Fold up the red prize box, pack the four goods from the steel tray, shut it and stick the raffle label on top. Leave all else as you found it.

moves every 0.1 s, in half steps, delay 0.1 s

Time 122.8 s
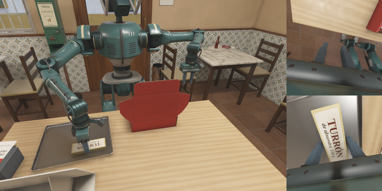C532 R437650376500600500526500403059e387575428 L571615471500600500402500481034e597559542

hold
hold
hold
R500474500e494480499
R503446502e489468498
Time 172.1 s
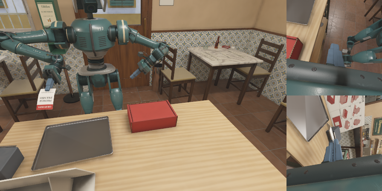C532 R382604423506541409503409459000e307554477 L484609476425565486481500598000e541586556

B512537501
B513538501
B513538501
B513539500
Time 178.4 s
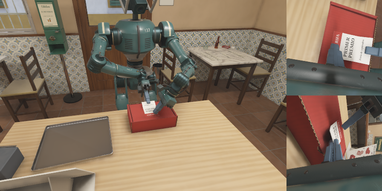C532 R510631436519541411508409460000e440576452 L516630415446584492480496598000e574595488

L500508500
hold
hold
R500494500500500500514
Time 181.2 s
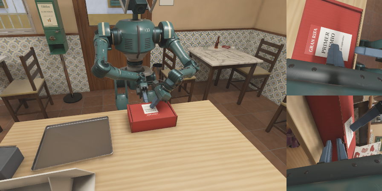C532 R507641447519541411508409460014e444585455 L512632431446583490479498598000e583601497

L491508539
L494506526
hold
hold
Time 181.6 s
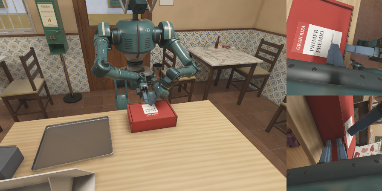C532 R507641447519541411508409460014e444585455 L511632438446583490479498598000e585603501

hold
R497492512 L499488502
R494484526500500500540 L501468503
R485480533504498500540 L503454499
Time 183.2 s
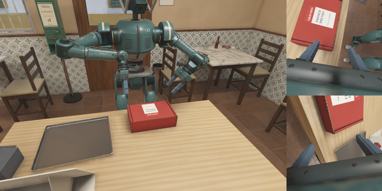C532 R475621446510586450518449416110e397558458 L542613451437576488479499598080e607596522

R439468485535500507500e446468540 L570484528498500508500
R439468485534500509500 L570484528496500507500
R445470486531500507500 L565484525496500507500
R466484494519500504500 L540490515
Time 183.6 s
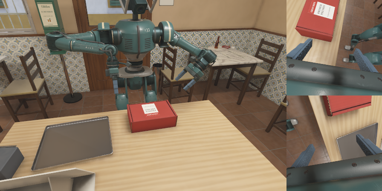C532 R462614442505597474520474406110e385551467 L558609457432572485479500598110e614591534

R488496497508500502500
hold
hold
hold
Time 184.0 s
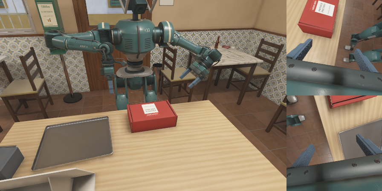C532 R457611441504599484521483404110e383551469 L563608459431571485479500598110e616589538

hold
R501500503 L500502500
hold
hold
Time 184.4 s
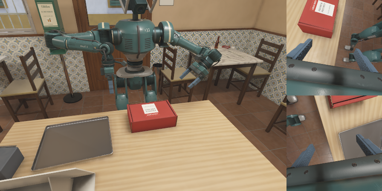C532 R457611442504599483521483404110e383551469 L563608459431571485479500598110e616589538

hold
hold
hold
hold
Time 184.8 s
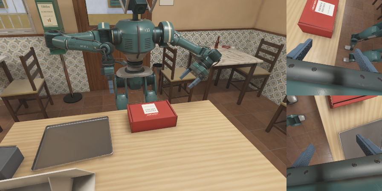C532 R457611442504599483521483404110e383551469 L563608459431571485479500598110e616589538

hold
hold
hold
hold
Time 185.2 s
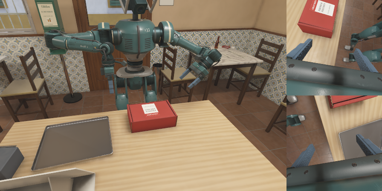C532 R457611442504599483521483404110e383551469 L563608459431571485479500598110e616589538

done
